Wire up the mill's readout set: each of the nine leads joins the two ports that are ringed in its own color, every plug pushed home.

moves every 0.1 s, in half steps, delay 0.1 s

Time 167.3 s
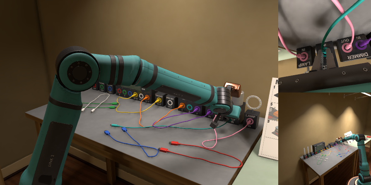C520 R601631521546565561420500561010

R509498516
R508498518
R508498518
R508498518
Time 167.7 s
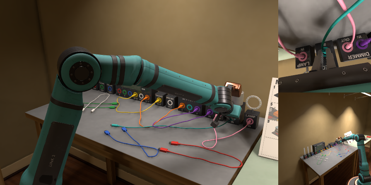C520 R602631522546565561420500560010

hold
hold
R503498507503500497500
R498498500503500497511
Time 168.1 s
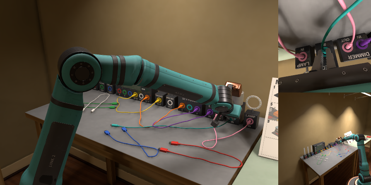C520 R602631522545566560420500560010

hold
R496498499
hold
hold
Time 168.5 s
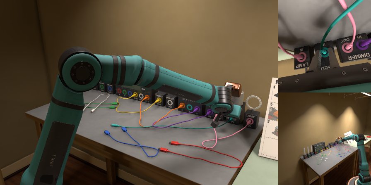C520 R602631523546565561420500560021

hold
hold
hold
R488480487
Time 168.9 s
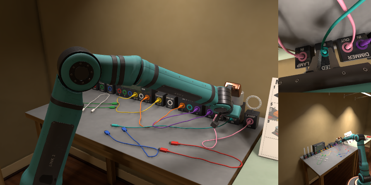C520 R602631522546564561420500560021

R472462476500498500500
R433448469500482500500
R393448473498464500507
R357460488498442502500
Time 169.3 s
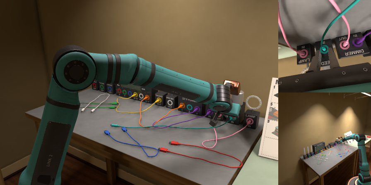C520 R595626518543564563417500556025

R334472501498428502500
R322484511498420502500
R315492514498418502500
R313492513496416501500
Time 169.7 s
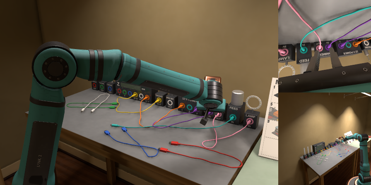C520 R569621519516565574402501521028

R313494513496416501500
R315496514496414501500
R315498512496414501500
R318496510496416501500
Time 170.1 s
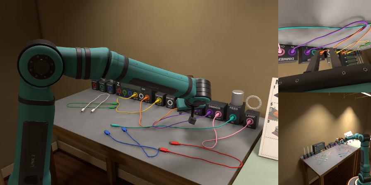C520 R539621521482567572403501474028

R318496510496416501500
R318496508496416501500
R320496509496416499500
R323498507496418499500
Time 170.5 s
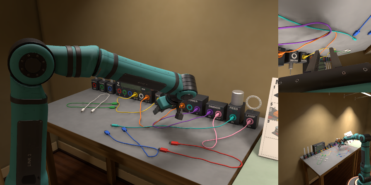C520 R513621523455569557422501437028

R327496508498420500500
R341498507498428500500
R364504506498438500500
R403516504498458500500
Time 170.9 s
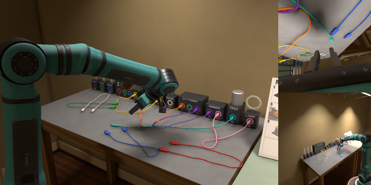C520 R482621525435571528461500408028

R440526504500476500500
R471522502500490502500
R488512499
hold
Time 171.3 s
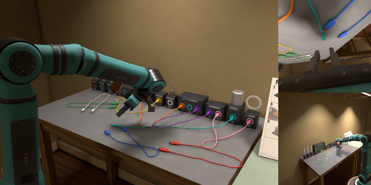C520 R472624526431571518475500403028

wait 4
R500498498
hold
hold
R492512498
R484528501
